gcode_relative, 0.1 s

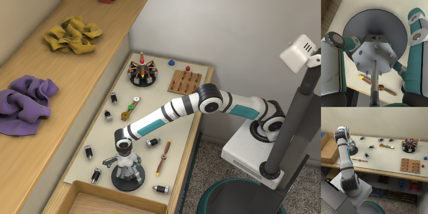R 497 516 83, 0 0 -100, 18 -98 0, 76, tips 0 -46 146, 91 -29 145, 26 37 146, -27 39 147, -90 -29 145. Base. Camera -181 1075 1487, 43 -52 -74, -77 -64 0

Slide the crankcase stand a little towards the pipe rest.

G91 G1 X-0.2 Y-0.2 Z3.5 A0.0 B0.0 C0.0 S60.8
